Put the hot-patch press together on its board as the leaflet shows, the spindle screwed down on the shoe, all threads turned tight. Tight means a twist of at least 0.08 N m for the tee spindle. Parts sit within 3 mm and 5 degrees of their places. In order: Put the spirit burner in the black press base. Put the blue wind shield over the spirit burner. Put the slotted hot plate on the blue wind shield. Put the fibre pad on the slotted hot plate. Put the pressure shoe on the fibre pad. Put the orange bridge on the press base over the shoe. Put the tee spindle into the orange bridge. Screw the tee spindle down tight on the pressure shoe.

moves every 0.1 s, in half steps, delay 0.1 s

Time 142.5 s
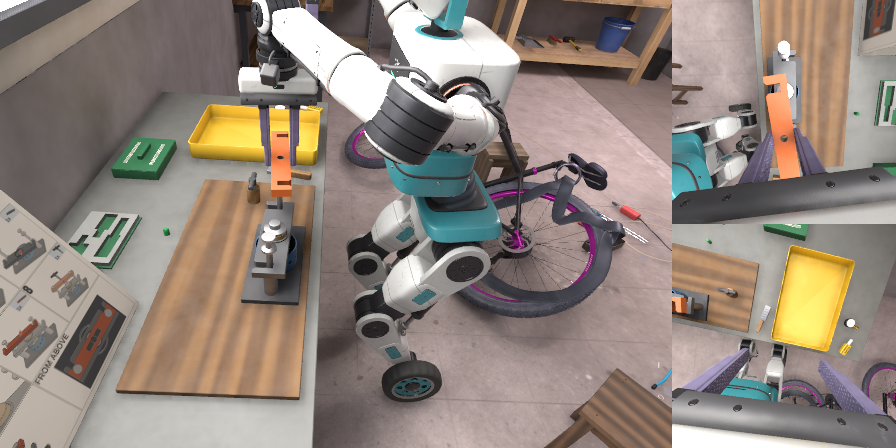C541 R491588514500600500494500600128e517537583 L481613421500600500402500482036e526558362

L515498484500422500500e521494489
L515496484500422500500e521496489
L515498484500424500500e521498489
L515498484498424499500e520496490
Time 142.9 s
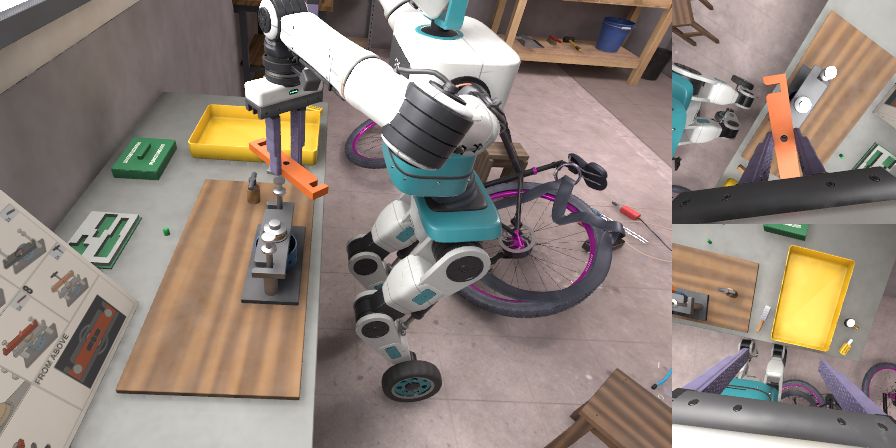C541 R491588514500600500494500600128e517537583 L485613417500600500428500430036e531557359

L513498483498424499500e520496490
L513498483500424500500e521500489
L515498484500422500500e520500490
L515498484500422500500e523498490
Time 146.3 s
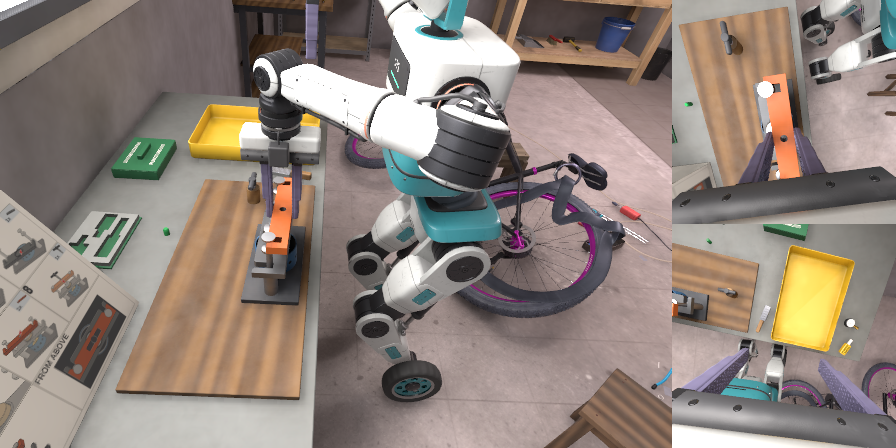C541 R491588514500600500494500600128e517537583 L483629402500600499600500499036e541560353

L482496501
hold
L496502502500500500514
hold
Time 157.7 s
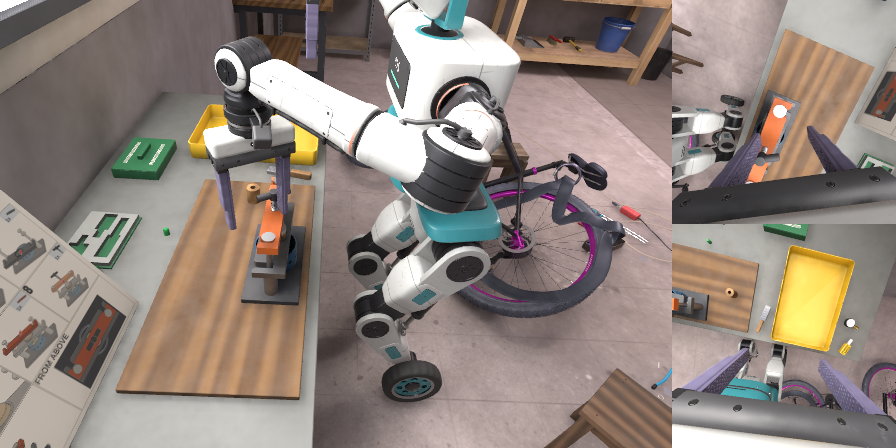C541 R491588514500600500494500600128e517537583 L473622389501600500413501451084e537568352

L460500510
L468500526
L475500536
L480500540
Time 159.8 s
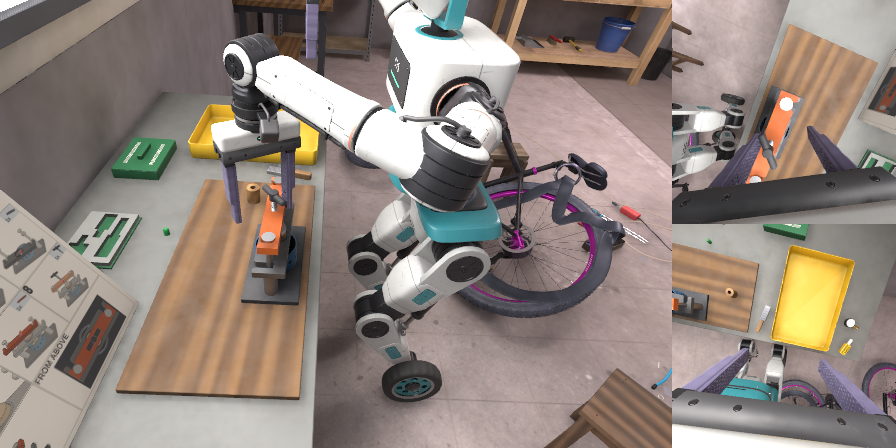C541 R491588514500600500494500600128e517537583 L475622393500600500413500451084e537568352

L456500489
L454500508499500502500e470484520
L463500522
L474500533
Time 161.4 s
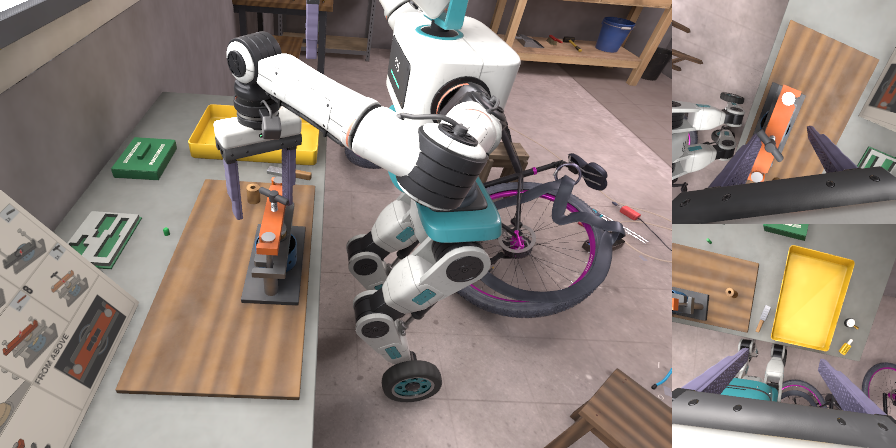C541 R491588514500600500494500600128e517537583 L476622395500600500413500451084e536567353

L470500467e491494506
L457500480e476488515
L456500504
L463502522
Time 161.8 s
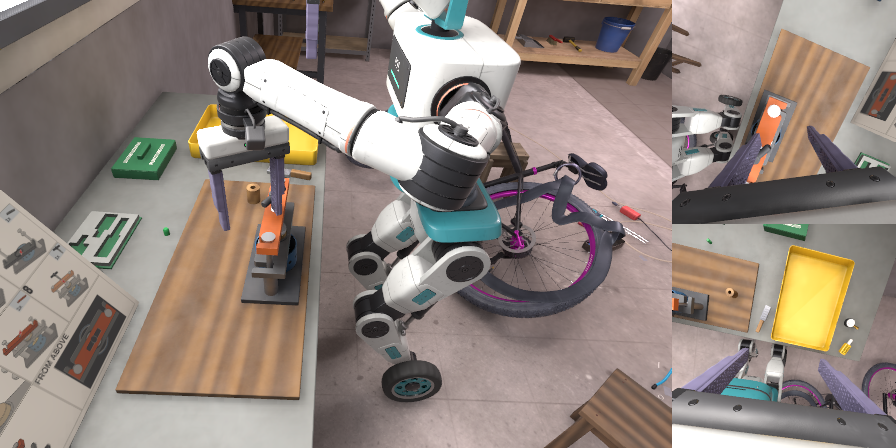C541 R491588514500600500494500600128e517537583 L470621389500600500413500451084e535567353

L470500533
L476500537
L488500541
L502500544
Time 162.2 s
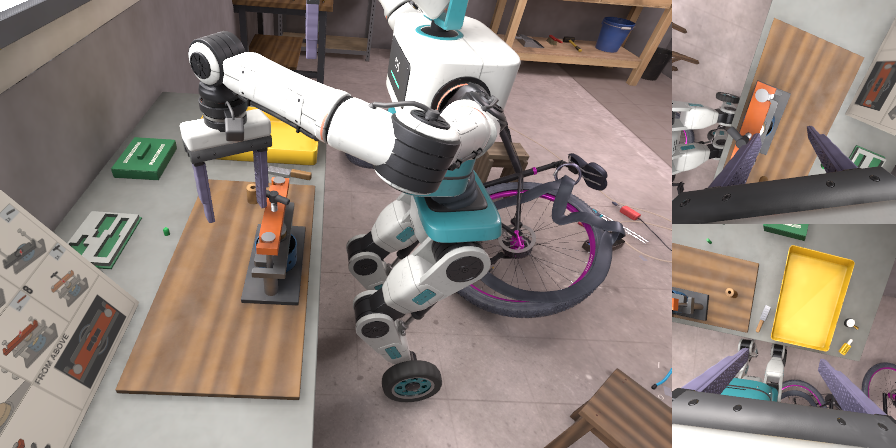C541 R491588514500600500494500600128e517537583 L463622395500600500413500451084e528565358

L521500539
L537500528
L544498508
L544498488
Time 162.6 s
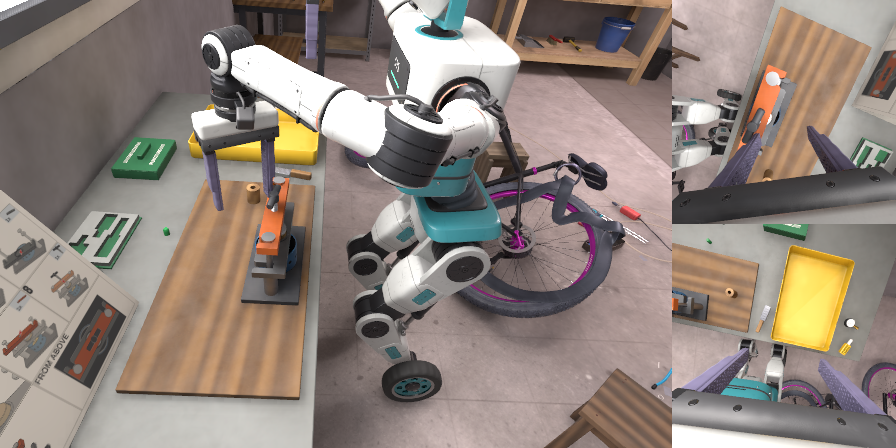C541 R491588514500600500494500600128e517537583 L467622403500600500413500451084e527564359

L535500474
L524500465e536504480
L516500459
L510500457
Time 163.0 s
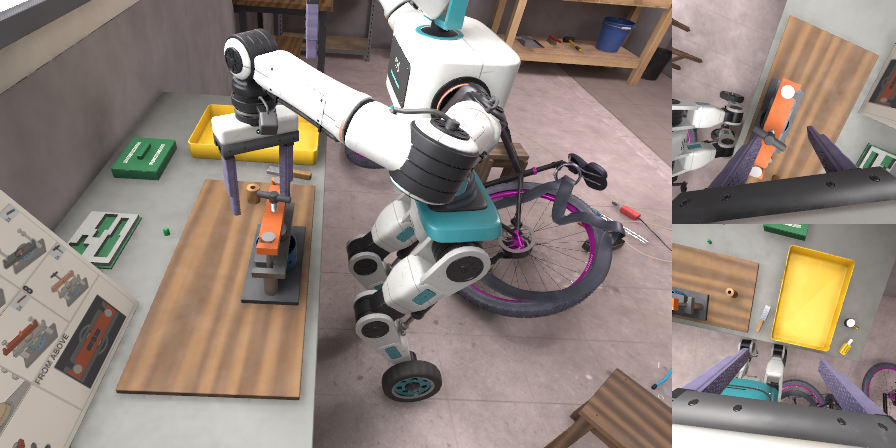C541 R491588514500600500494500600128e517537583 L475622398499600500413500451084e535566354

L492500458
L473500467
L459500481
L454500498
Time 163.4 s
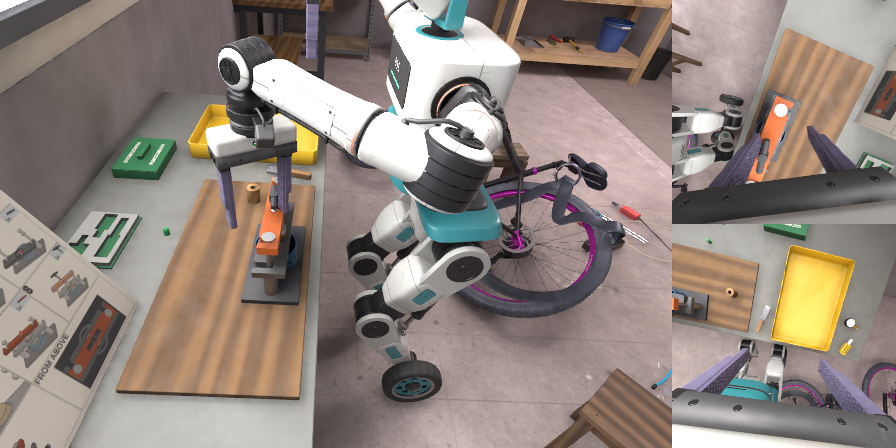C541 R491588514500600500494500600128e517537583 L473622390500600500413500451084e537567352

L461500515
L470500530
L476500537
L482500539
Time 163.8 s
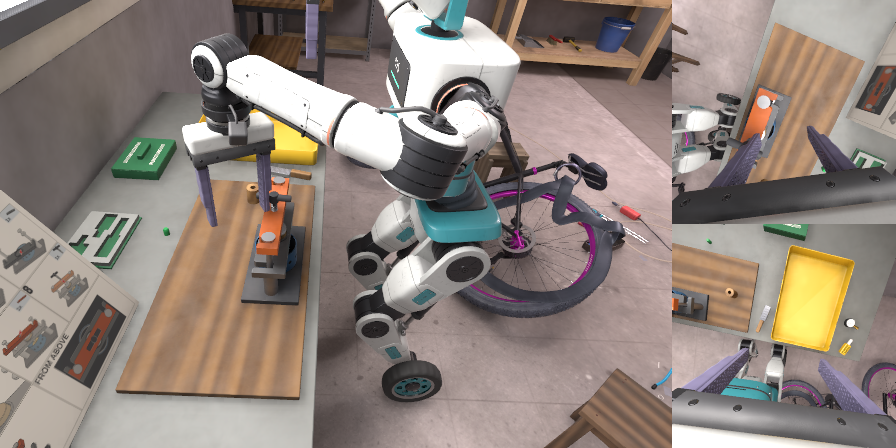C541 R491588514500600500494500600128e517537582 L465622392500600500413500451084e530566357

L498500542
L520500540
L535500530
L542500517e524496485
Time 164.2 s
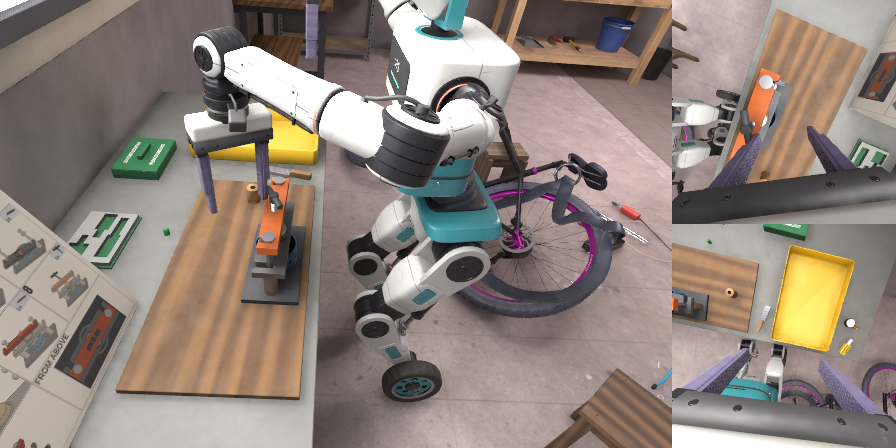C541 R491588514500600500494500600128e517537582 L465622401500600499413500451084e526564359

L542500494
L535500477
L528500466
L522500461
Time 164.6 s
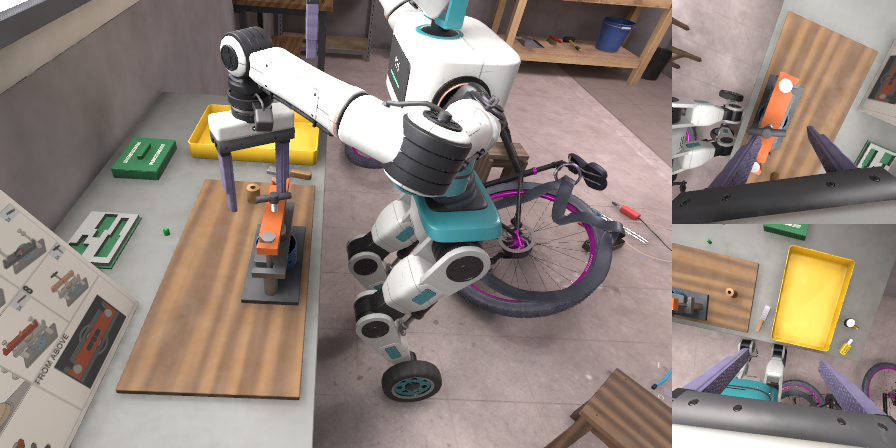C541 R491588514500600500494500600128e517537583 L473622401499600500413499451084e532565355

L510500457
L494500458
L477500465
L462500474
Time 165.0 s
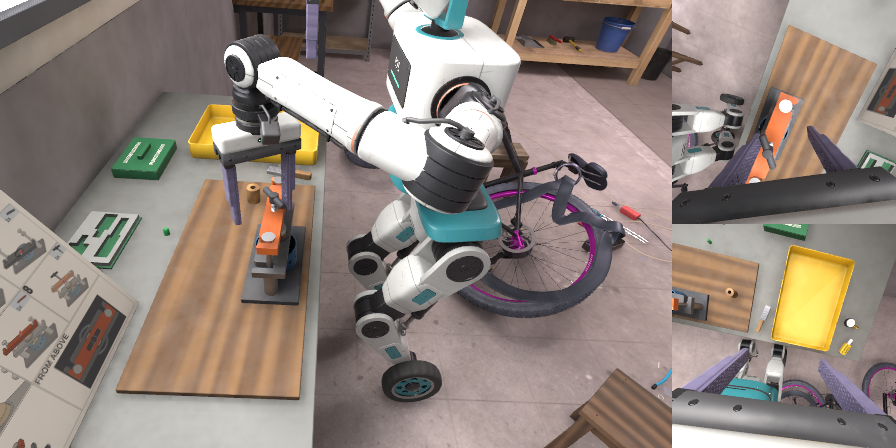C541 R491588514500600500494500600128e517537583 L475622392500600500413500451084e538568352

L456500494
L458500516
L467500527
L476500535
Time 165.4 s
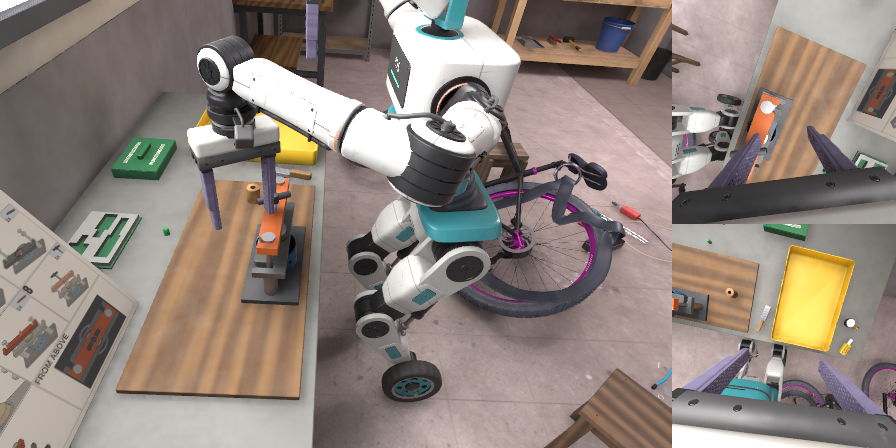C541 R491588514500600500494500600128e517537583 L467622390501600500413500451084e532567355

L484500541e478486519
L492500544
L512498540
L531500531
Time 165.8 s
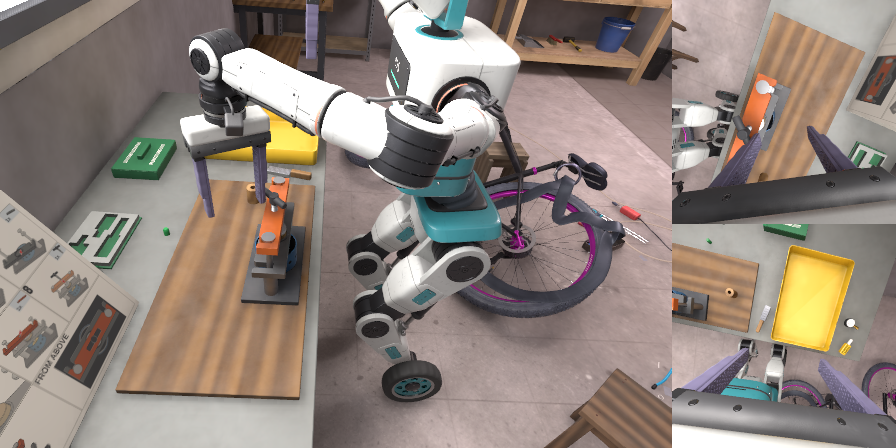C541 R491588514500600500494500600128e517537583 L463622398500600500413500451084e526564359

L542500517
L546500500
L537500481
L527500468
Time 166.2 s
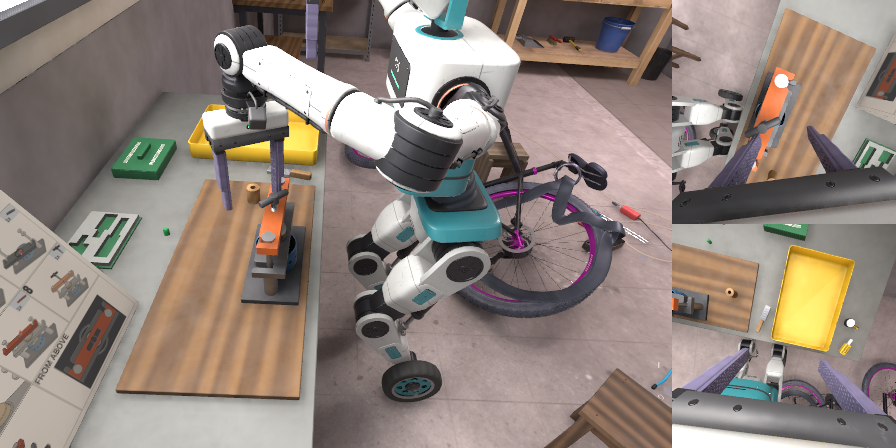C541 R491588514500600500494500600128e517537583 L471622402499600500413499451084e530565357

L522500461
L518500461
L507500465
L497500475
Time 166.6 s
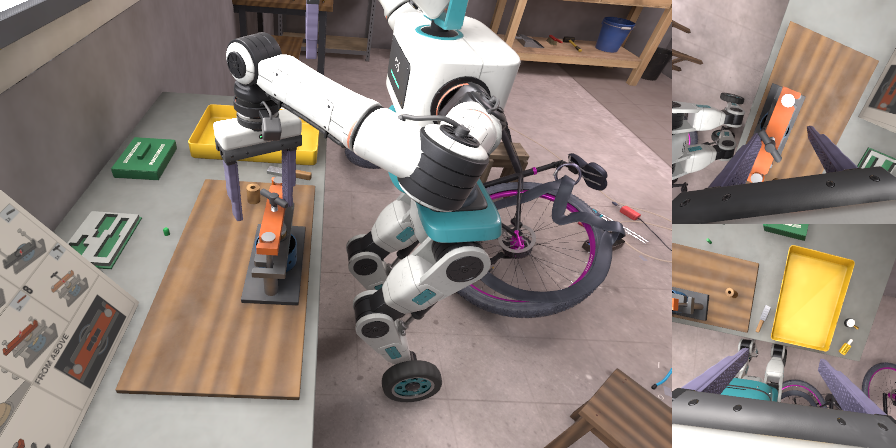C541 R491588514500600500494500600128e517537583 L476622395500600500413500451084e537567352

L501500496
L509500517500500500476
L516500532
L515500539500500500460e491486508
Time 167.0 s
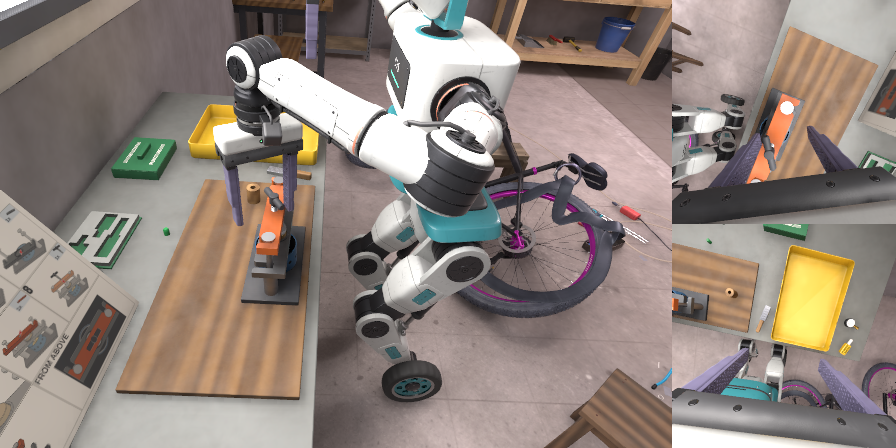C541 R491588514500600500494500600128e517537583 L477622393500600500413500451084e538568352

L512500537500500500460
L508498529500500500468
L505500516
hold
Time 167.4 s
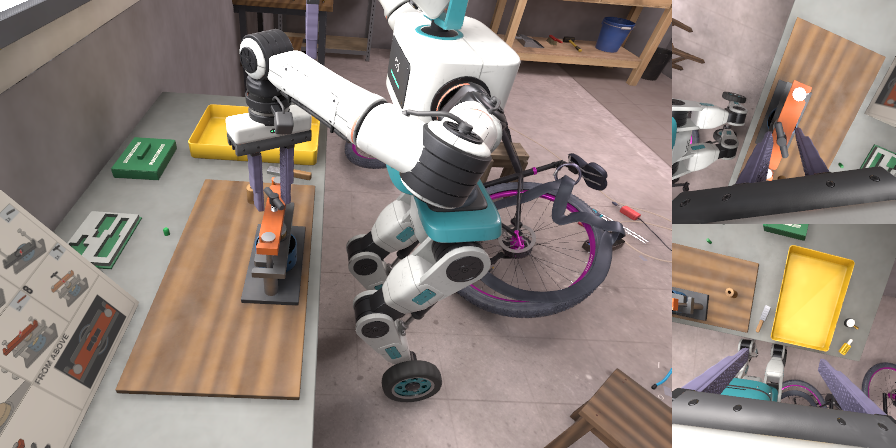C541 R491588514500600500494500600128e517537583 L479622401500600500413499451040e536566353

L500500503
hold
hold
hold
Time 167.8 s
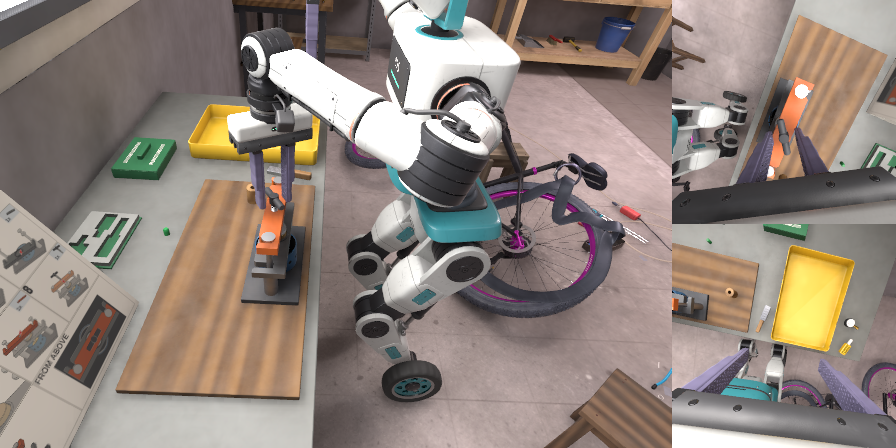C541 R491588514500600500494500600128e517537583 L480622402500600500413500451040e536566353

L500502500500494500486
L501504498500490500476
L501502498500492500500
hold
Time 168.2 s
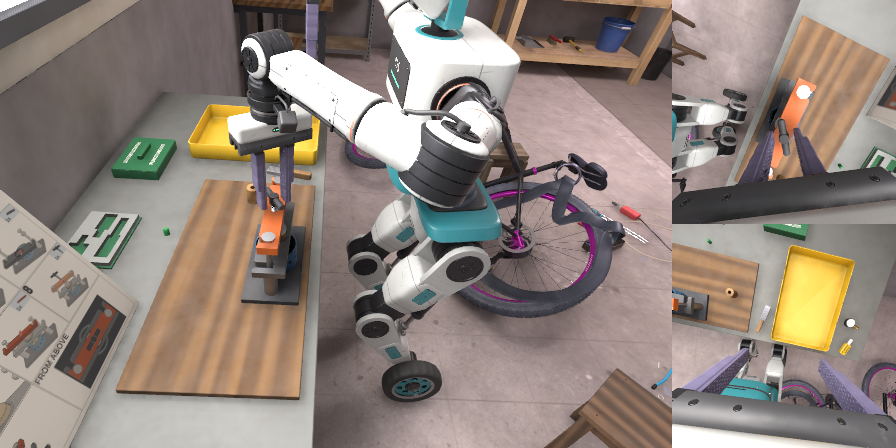C541 R491588514500600500494500600128e517537583 L480622402500600500415500447025e536566353

hold
L500500500500504500500
L500500500500524500500
L499500502500546500500
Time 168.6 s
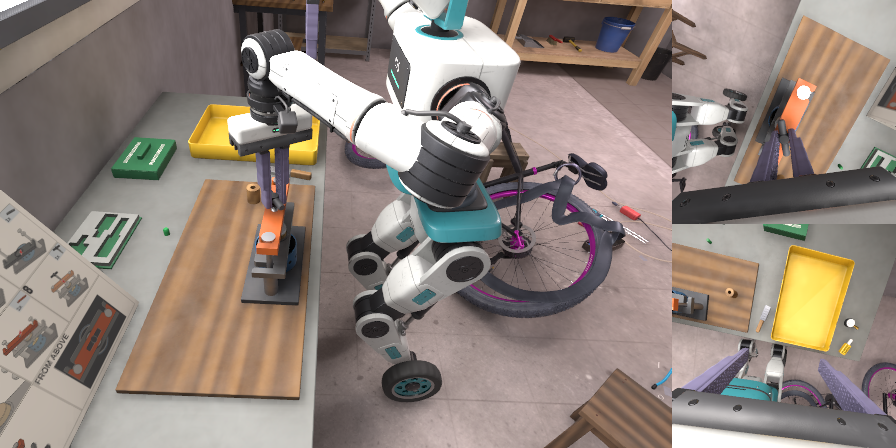C541 R491588514500600500494500600128e517537583 L480622402500600500414500449018e536566353

L499500502500554500500
L498500503500556500500
L499500502500556500500
L497500500500554500500e500498500
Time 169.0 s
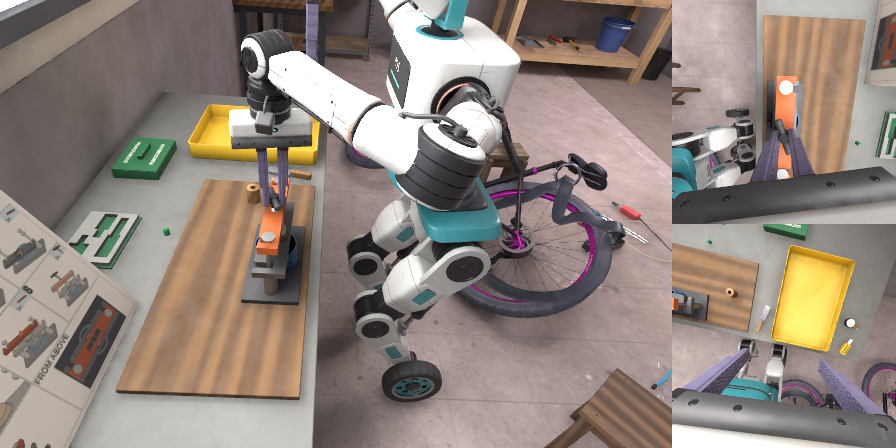C541 R491588514500600500494500600128e517537583 L480622402500600500401500487018e536567353

L497500500500546500500
L498500499500536500500
L498500499500526500500
L497500500499518502500
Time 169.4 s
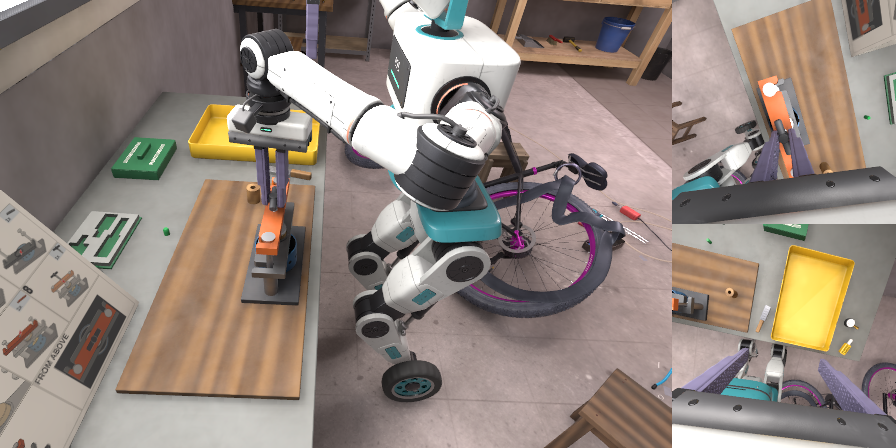C541 R491588514500600500494500600128e517537583 L480622402501600500402501519018e535567353

L497500500500512503500
L497500500502510501500
hold
L498500499
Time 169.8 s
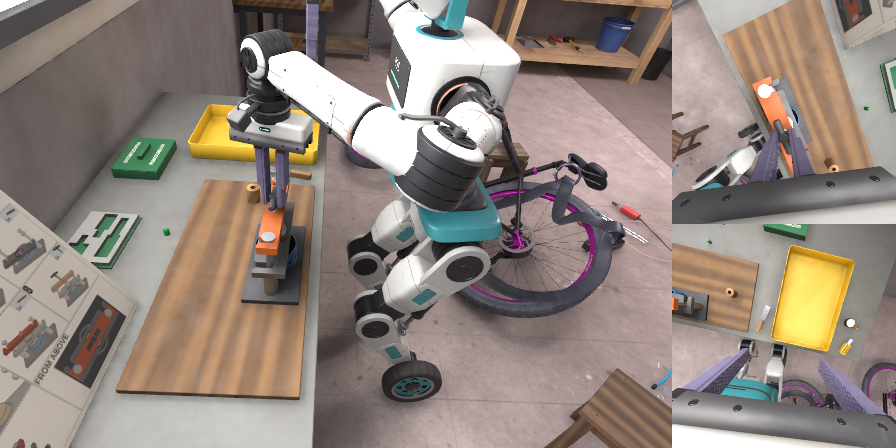C541 R491588514500600500494500600128e517537583 L480622402500600500404500527019e535568353

hold
hold
L498500499499500502521
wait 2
L498500499500502500500
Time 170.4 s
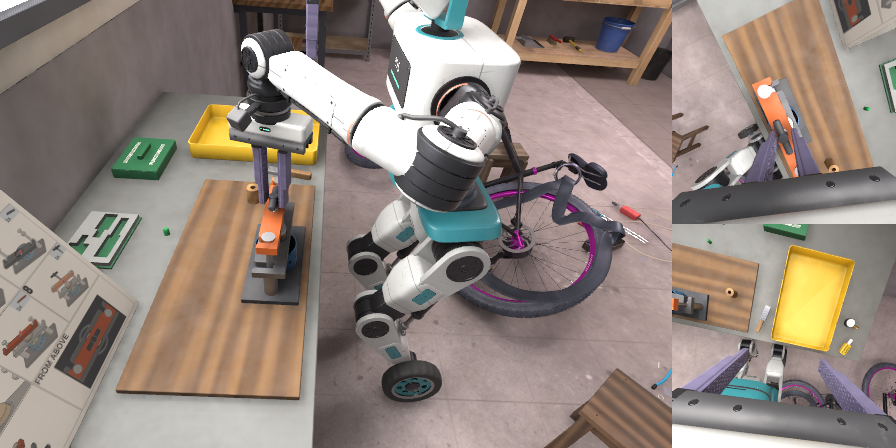C541 R491588514500600500494500600128e517537583 L480622402500600500404500527037e535568353

hold
hold
L502494501500500500540
L502484501500500500540
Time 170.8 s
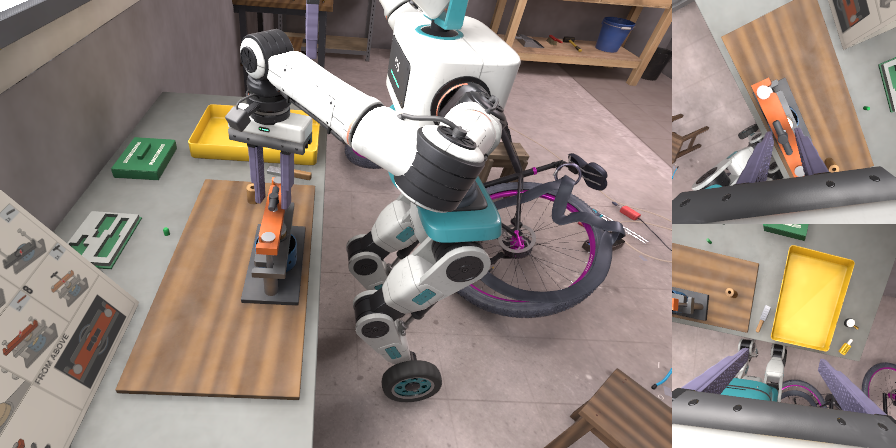C541 R491588514500600500494500600128e517537583 L479622402500600500404500528050e535568353

L502460501500500500523
L503428500
L510410500e500464513
L518406499e503462512
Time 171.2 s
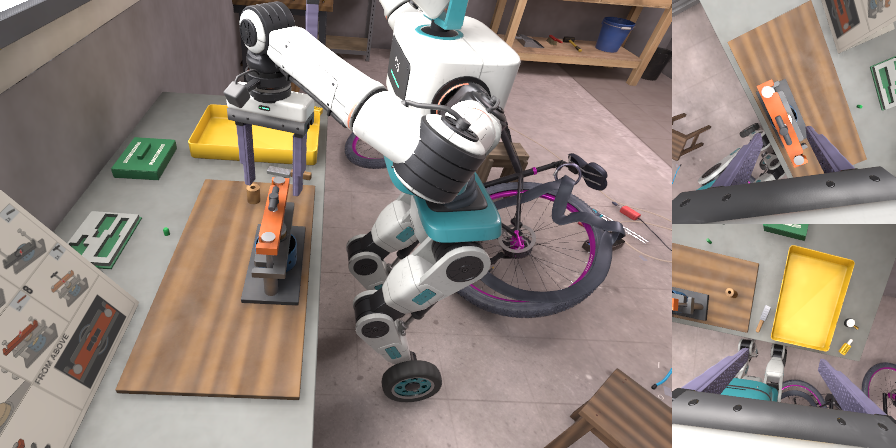C541 R491588514500600500494500600128e517537583 L480610402500600500404500528080e535565354

L522422501e507464510
L517446501e511466509
L513468500e511476506
L506486499
